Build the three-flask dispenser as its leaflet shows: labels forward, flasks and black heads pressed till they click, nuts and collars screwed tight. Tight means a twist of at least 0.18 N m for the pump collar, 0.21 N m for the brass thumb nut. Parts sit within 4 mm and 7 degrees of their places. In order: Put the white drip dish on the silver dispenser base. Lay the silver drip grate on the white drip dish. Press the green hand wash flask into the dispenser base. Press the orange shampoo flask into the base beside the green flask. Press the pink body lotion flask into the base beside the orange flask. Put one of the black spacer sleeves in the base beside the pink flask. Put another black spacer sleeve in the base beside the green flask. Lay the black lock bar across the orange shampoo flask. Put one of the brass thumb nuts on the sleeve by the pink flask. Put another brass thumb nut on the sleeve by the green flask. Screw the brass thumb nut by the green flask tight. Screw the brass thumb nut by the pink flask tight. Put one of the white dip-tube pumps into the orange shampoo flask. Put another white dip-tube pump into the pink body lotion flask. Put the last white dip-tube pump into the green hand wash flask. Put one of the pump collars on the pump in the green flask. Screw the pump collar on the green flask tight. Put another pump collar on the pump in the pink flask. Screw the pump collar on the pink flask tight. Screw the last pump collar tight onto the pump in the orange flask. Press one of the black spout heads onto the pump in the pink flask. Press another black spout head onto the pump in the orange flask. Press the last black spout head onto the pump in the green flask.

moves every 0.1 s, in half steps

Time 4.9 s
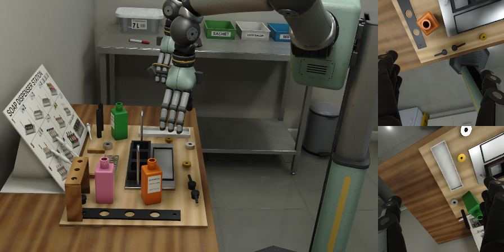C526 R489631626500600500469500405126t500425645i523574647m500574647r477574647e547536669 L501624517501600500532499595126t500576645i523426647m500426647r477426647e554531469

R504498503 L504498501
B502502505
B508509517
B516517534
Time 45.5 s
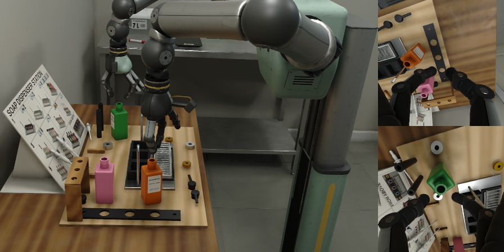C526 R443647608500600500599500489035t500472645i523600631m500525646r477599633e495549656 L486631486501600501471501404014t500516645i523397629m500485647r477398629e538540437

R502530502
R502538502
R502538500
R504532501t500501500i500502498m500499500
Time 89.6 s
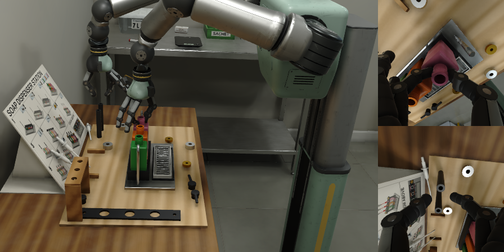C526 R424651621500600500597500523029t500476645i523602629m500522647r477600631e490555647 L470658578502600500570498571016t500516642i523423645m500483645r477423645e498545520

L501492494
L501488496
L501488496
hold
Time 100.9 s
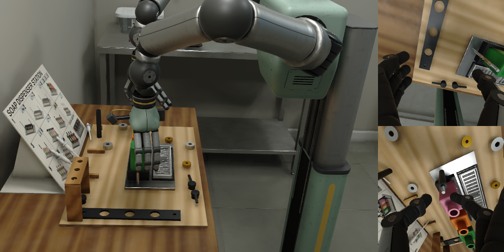C526 R464645591500600499596499472029t500476645i523598633m500522646r477602629e495541651 L477651502501600501477499597098t500560646i523445647m500444647r477445647e519545451

R446454523500494500500 L459598464500524502500t500493499i500505500m500505500r500504500e476580497
R425476532500490500500 L462588468500522502500t500493499i500504500m500504500r500504500e480572501
R408494537502488500500 L469574473500518502500t500502500i500502500m500501500r500502500e480548511
R399512542502488502500 L478552483500512502500t500498501i500505500m500505500r500505500e484532512
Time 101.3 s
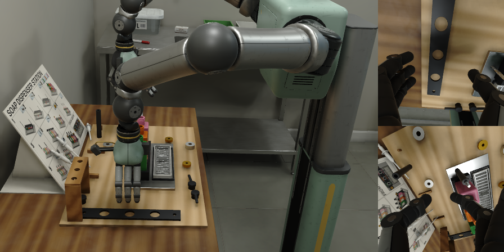C526 R448639596501600499598499478029t500476645i523598633m500522646r477603629e495539648 L468671495501600502493499600086t500554645i523450647m500450647r477450647e514559452

R403526543500488502500e475542462 L487530490500508502500t500499500i500502500m500501500r500501500e489518507
R414542538500488502500e471560462 L496512497t500495500i500501500
R429552530502490502500e473570462 Lt500494500i500502500m500501500r500501500
R452542521501494504500 Lt500497500i500499500m500499500r500499500
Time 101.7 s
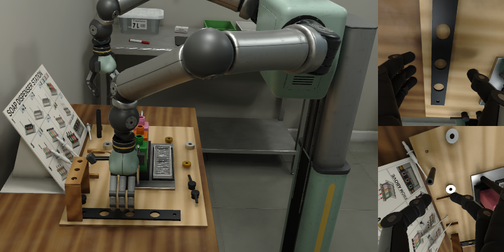C526 R429647604501600499599499487029t500476645i523598633m500522646r477603629e490549641 L466675494501600502496498600082t500552645i523452647m500452647r477452647e513561452

R474528514500496502500 Li500499500
R489512507500498502500
hold
L502498500
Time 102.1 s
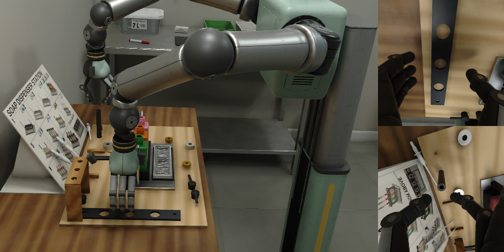C526 R425651606500600499599500489029t500476645i523598633m500522646r477603629e489553639 L466675493500600502496498600081t500550645i523451647m500452647r477452647e513561452

hold
Lt500498500i500502500m500502500r500501500
R504506503 Lt500495500i500505500m500505500r500505500
R504516503 Lt500492500i500509500m500508500r500508500
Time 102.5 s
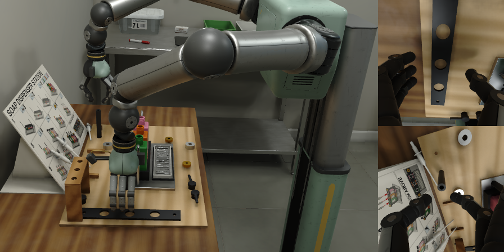C526 R425652606499600499599500488029t500476645i523598633m500522646r477603629e489553639 L466675493500600502496498600078t500549645i523453647m500453647r477453647e513561452

R504530501 Lt500489500i500511500m500510500r500511500
R504538501 Li500511500m500511500r500511500
R504538503e493542493 Lt500493500i500505500m500505500r500505500
R504532503t500501500m500499500 Li500505500m500505500r500505500
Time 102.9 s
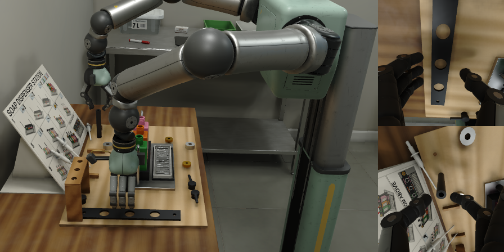C526 R425659606500600499599500488029t500476645i523598633m500522646r477603629e488559639 L466675493500600502496498600058t500539645i523465647m500464647r477464647e513561452

R504524503t500504500m500495500 Lt500495500i500504500m500504500r500504500
R502514500t500508500m500492500 Lt500499500i500501500m500501500r500501500
Rt500510500m500495500 Lt500495499i500502500m500502500r500502500
Rt500504500m500495500 Lt500498500
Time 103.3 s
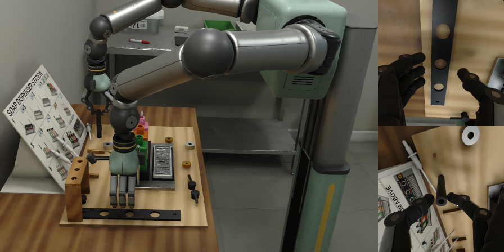C526 R425663606500600499599500488017t500482645i523598633m500516646r477603629e488562638 L466675493500600502496498600052t500536645i523467647m500467647r477467647e513561452

Rt500504500m500496500 Lt500497500
Rt500502499i500504497m500495498r500499500 Lt500493498i500504499m500505499r500505499
Rt500507497i500501499m500489495r500497503 Lt500499500i500501500m500501500r500501500
Rt500511495i500497502m500482492r500494505
